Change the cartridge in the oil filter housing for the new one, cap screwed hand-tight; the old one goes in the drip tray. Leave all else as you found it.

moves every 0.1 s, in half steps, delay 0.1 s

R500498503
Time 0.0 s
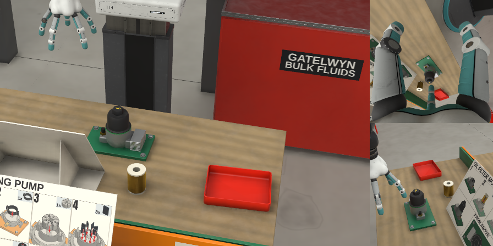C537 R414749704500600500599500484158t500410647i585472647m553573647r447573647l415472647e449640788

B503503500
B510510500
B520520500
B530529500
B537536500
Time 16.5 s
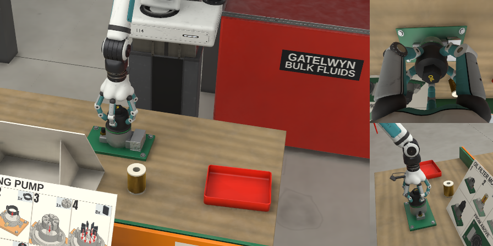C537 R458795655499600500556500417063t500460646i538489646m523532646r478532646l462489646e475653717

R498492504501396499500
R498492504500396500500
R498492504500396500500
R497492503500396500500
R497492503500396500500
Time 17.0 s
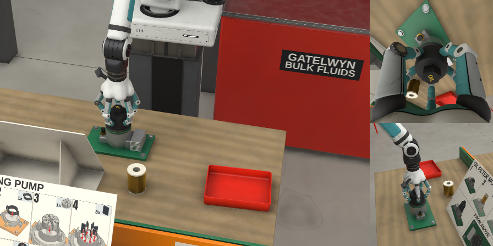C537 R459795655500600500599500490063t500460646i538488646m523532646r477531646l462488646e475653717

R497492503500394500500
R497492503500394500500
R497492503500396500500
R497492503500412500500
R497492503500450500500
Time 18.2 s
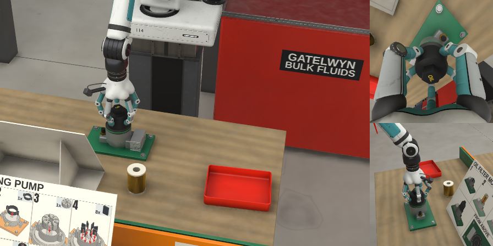C537 R459795655500600499545500589062t500460646i538488646m523531646r478531646l462488646e475653717

R497494503500502500500t500516495i477506492m487481492r513481492l523506492
R497492503500504500500t500499500i499500500m499500500r500499500l501500500
R497492503500504500500i501500500m500501500r500501500l500499500
R497494503500504500500
R499496501t500500499m500500499r500500499l501500499
R499498501500506500500i501500499m501500499r500500499l500500499
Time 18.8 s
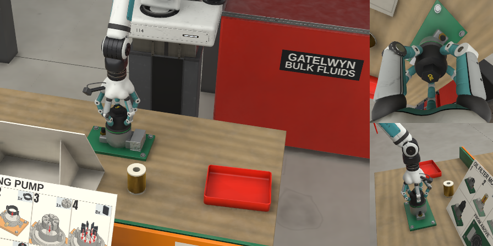C537 R459795655500600500548500588068t500457646i540487646m524533646r476534646l459487647e475652717

R499500501500522500500t500496500i504499500m503504500r497503500l496499500
R499500501500542500500t500494501i505498500m504505501r496505500l495498500
R499500501500570500500t500496501m503504501r496505500
R499500501500592500500t500499500r498502500l498499500
R499500501500602500500
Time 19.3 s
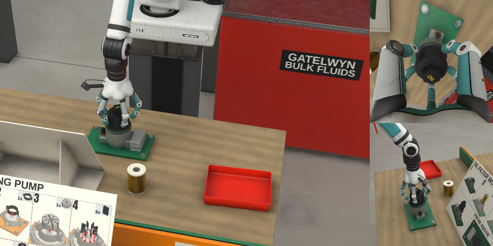C537 R458795655500600500584500554079t500452647i545485646m528538647r472539646l455486647e475653717

R500500503500604500500
R500498503500604500500
R500498503500604500500
R499498501500604500500
R499498501500604500500
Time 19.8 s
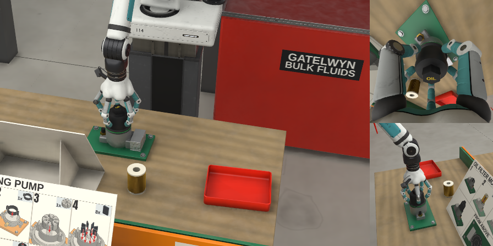C537 R458795655500600500592500461079t500453646i545485646m528538647r472538646l455486647e475653717

R498498504500604500500
R498498504500604500500
R499498501500604500500
R499500501500604500500
R500500503500604500500
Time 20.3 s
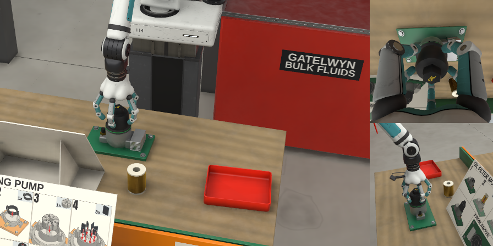C537 R458795655500600500520500402079t500453646i545485646m528538647r472538646l455486647e475653717

R500498503500606500500
R499498501499606499500
R499498501499604499500
R500498503500604500500
R500498503500604500500
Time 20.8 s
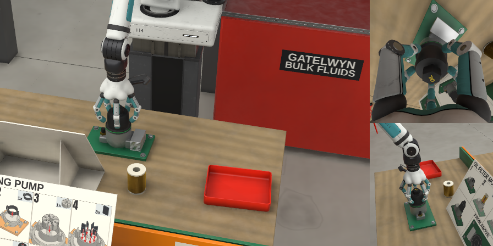C537 R458795655500600500437500423079t500453646i545485646m528538647r472538646l455486647e475653717

R499498501500604500500
R497498503500604500500
R500498503500604500500
R500498503500606500500
R499498501500590500500
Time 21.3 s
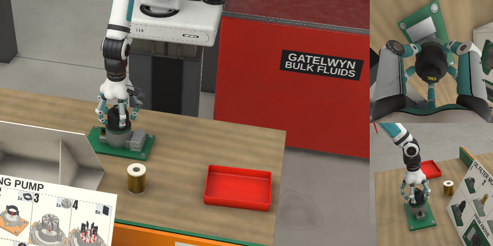C537 R458795655500600500402500519079t500453646i545485646m528538647r472538646l455486647e475653717

R499498501500550500500
hold
hold
R500500503499496501500m499499500l501500500
Rt500504500i496501500m497496500r502497500l504501500
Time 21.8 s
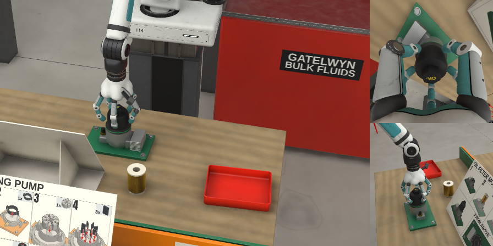C537 R458795655500600500408500539079t500453646i545485646m528538647r472538646l455486647e475653717

R500498503500496500500t500507500i493502500r505494500l508502500
R499498501500492500500t500509500i491503500m497496500r506492500l505501500
R499498501500476500500t500504500i496502500m497496500r503497500l505501500
R497498503500458500500t500499500i501500500m497496500r500501500l500501500
R497498503500432500500t500507498i491502497m495493497r506492497l509503497
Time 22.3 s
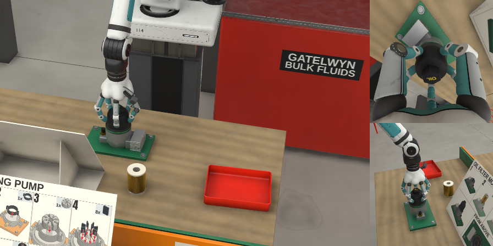C537 R458795655500600500402500522068t500458647i540487647m524533647r475534647l460487647e475653717

R498498504500408500500t500521492i473508489m485479489r517477489l526509489
R500498503500398500500t500533485i459513478m476467478r525466478l540514478
R500496503500396500500t500535482i456514473m474464474r526463474l543515474
R500494503500394500500t500534483l542514474
R499494501501394499500i456512474
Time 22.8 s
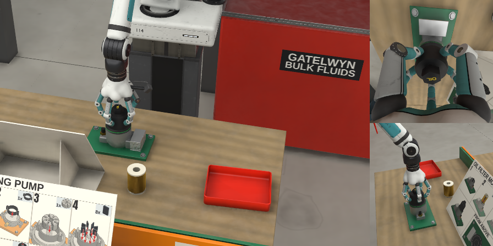C537 R458795655500600500423500436063t500461646i538489646m523532646r477532646l463488646e475653717

R499494501501396499500
R499494501500396500500
R500494503500396500500
R500492503500396500500
R497492503500396500500
